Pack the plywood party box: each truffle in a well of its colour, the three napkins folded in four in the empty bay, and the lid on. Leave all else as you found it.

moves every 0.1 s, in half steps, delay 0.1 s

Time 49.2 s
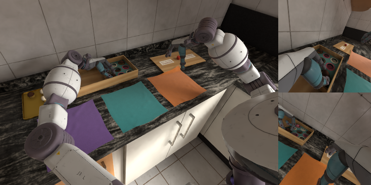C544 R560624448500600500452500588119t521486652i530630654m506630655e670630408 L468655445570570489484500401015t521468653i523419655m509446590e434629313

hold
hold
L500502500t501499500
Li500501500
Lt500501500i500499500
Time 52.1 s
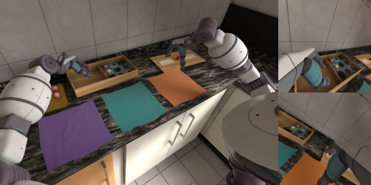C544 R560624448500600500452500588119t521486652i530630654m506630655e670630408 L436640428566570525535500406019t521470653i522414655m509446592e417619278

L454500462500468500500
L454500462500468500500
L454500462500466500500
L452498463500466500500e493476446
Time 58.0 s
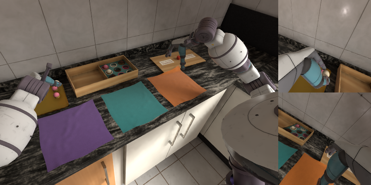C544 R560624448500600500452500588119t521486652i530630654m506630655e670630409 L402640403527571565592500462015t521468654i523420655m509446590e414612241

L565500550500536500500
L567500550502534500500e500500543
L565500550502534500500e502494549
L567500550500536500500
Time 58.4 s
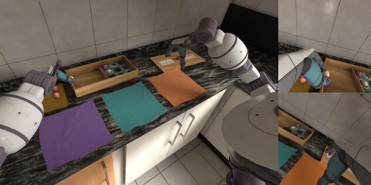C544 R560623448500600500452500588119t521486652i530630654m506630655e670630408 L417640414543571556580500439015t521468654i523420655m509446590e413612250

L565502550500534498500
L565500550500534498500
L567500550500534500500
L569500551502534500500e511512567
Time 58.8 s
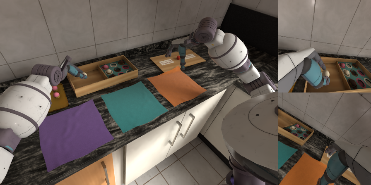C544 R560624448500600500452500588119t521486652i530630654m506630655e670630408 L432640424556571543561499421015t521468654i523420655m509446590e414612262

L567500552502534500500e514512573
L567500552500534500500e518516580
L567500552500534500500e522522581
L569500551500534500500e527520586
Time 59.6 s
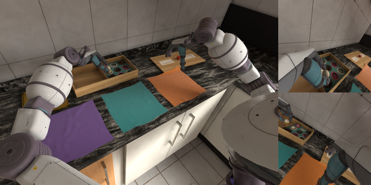C544 R560623448500600500452500588119t521486652i530630654m506630655e670630408 L462640445570571510514500401015t521468654i523420655m509446590e424619297

L572500553500534500500e560508598
L572502553500534500500e569504602
L571504549500532500500e573498600
L570512543500528500500e573500588
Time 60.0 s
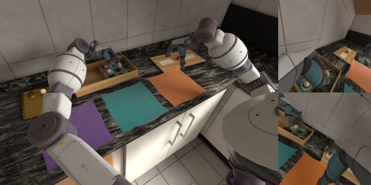C544 R560624448500600500452500588119t521486652i530630654m506630655e670630408 L477640455571570492489500401015t521468654i523420655m509446590e437621319

L562524533500516500500e550504557
L551536520
L537536511
L525526505
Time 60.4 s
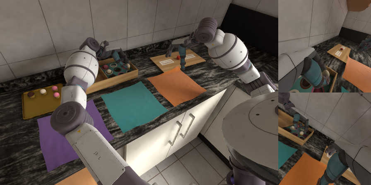C544 R560624448500600500452500588119t521486652i530630654m506630655e670630408 L490646461569570485478500402015t521468654i523420655m509446590e448622332

L515514503
hold
hold
hold
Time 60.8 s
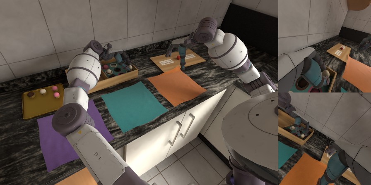C544 R560624448500600500452500588119t521486652i530630654m506630655e670630408 L493648461569570485479500402015t521468654i523420655m509446590e449625332

L498508500
L500516500
L500522500
L500520498
L500520498
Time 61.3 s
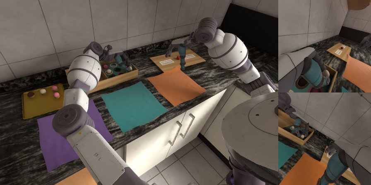C544 R560624448500600500452500588119t521486652i530630654m506630655e670630408 L493651461569570485479500402015t521468654i523420655m509446590e449626332

L500518498
L500510500
hold
hold
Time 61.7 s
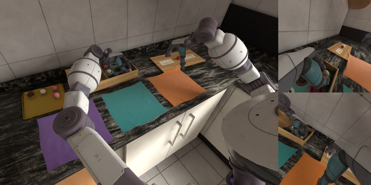C544 R560624448500600500452500588119t521486652i530630654m506630655e670630408 L493655461569570485479500402015t521468654i523420655m509446590e449628331

hold
Lt500499500i500501500
Lt499500500i500501500
Lt500501500i500499500
Lt500501500
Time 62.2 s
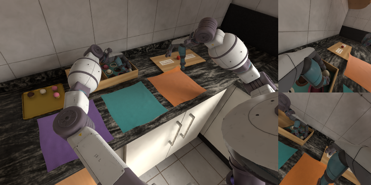C544 R560624448500600500452500588119t521486652i530630654m506630655e670630408 L493655461569570485479500402015t521468654i523420656m509446590e449628331

Lt501501500i500498500
Lt500502500i499497500
Lt500503500i499494500m500500502
Lt500502500
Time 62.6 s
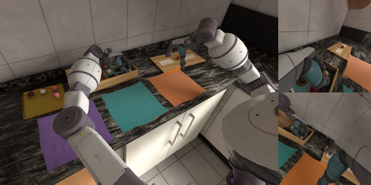C544 R560624448500600500452500588119t521486652i530630654m506630655e670630408 L493655461569570485479500402017t521470654i523418655m509446590e449628331

Lt500500499i500497499m500500502
Lt500498499m499500502
hold
Lt500499500
hold
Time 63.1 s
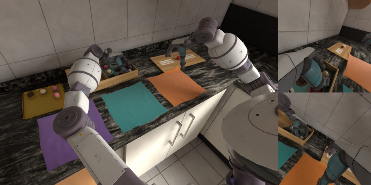C544 R560624448500600500452500588119t521486652i530630654m506630655e670630408 L493655461569570485479500402020t521470653i523414654m508446593e449628331

hold
L496482501
L490460500
L473440497e497462505
L455436491500502502500e496460499
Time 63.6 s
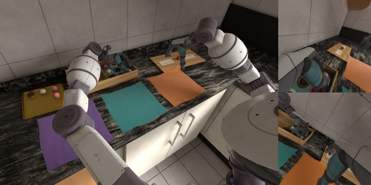C544 R560624448500600500452500588119t521486652i530630654m506630655e670630408 L491649461570570485479500402019t521470653i523414654m508446593e449626332

L436446478501502504500e485464489
L428468467502502508500e475474474
L424484456502500512500e462484461
L425494450503502514500e460490453
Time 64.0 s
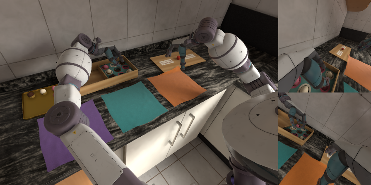C544 R560624448500600500452500588119t521486652i530630654m506630655e670630408 L477639456566574485478500402019t521470653i523414654m508446593e446619329

L424498446503502514500e458486451
L424500446503502514500
L424498448503502516500
L424498448503504516500
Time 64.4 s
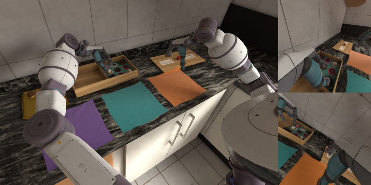C544 R560624448500600500452500588119t521486652i530630654m506630655e670630408 L460639445558580487477501403019t521470653i523414654m508446593e436617318

L424498446503504514500e471486455
L424500446503502514500
L424498446503502516500
L424500446503502516500
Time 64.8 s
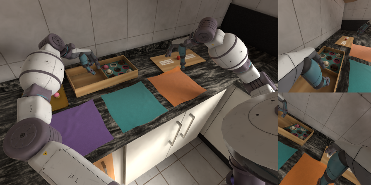C544 R560624448500600500452500588119t521486652i530630654m506630655e670630408 L444639433549587488475501403019t521470653i523414654m508446593e430615308

L426498447503502514500e477490456
L426500447503502514500e478490453
L424498448503502516500e480488459
L424500446503504516500e482490459
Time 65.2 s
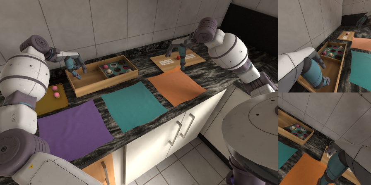C544 R560624448500600500452500588119t521486652i530630654m506630655e670630408 L427639422539592490474501403019t521470653i523414654m508446593e424613297

L424498446503504516500e484492458
L424502448503502514500e486496458
L429510451502500512500e486496460
L432524454502500510500
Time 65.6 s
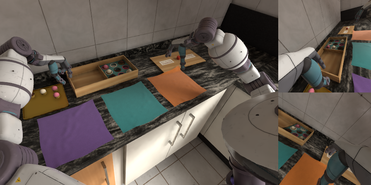C544 R560623448500600500452500588119t521486652i530630654m506630655e670630408 L410640411529596492472501404019t521470653i523414654m508446593e421612288

L441534461
L453540471
L467534480
L479526488
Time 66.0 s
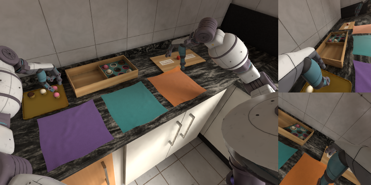C544 R560624448500600500452500588119t521486652i530630654m506630655e670630408 L398647403526596493472501404019t521470653i523414654m508446593e418614282

L488514492
hold
hold
hold
hold
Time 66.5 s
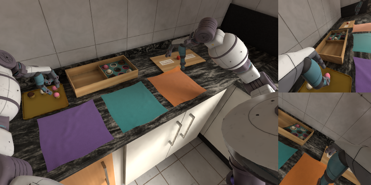C544 R560624448500600500452500588119t521486652i530630654m506630655e670630408 L396650401525596493472500404019t521470653i523414654m508446593e418616281

L500512502t500503500i499497500
L500526500t500505500i499496500
L500532500
L500532500
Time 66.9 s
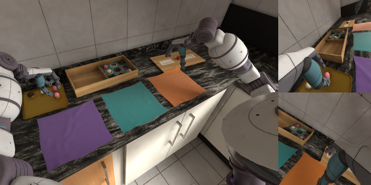C544 R560624448500600500452500588119t521486652i530630654m506630655e670630408 L396653401525596493472500404024t521473653i522411655m508446593e418617281

L500530500e498504498
L500528500e498502498
L498516500e500506500
hold
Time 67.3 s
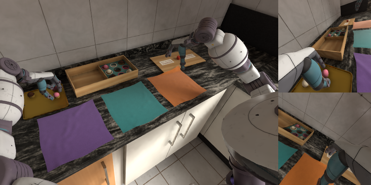C544 R560624448500600500452500588119t521486652i530630654m506630655e670630408 L396659402525596493472500404026t521475653i522410655m508446593e418619280

L500500500
hold
Lt500498500i500501500
Lt500494500i500504500
hold
Li500504500
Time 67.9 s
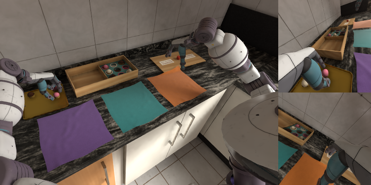C544 R560624448500600500452500588119t521486652i530630654m506630655e670630408 L396659402525596493472500404024t521473653i522411655m508446593e418620280

Lt500497500i500504500
Lt500497500i500504500
Lt500497500i500505500
Lt500497500i501505500
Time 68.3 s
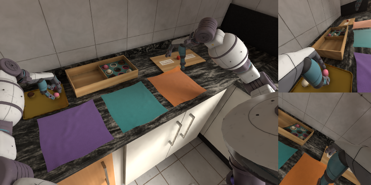C544 R560624448500600500452500588119t521486652i530630654m506630655e670630408 L396659402525596493472500404016t521467653i523416655m508446593e418620280

Lt500496500i501505500
Lt500499500i500502500m500500499
Li500501499m500500497
hold
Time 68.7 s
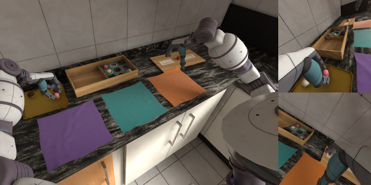C544 R560624448500600500452500588119t521486652i530630654m506630655e670630408 L396659402525596493472500404014t521466653i523418655m508446592e418620280

Lt500496499i500503499m500500497
hold
Lm500500498
L500498500
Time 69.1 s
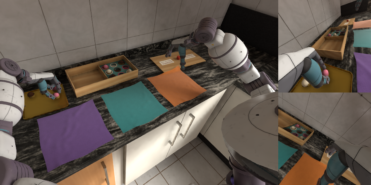C544 R560624448500600500452500588119t521486652i530630654m506630655e670630408 L396659402525596493472500404013t521466653i523418655m508446589e418620280

L500480500
L502458500
L511436506
L525426513
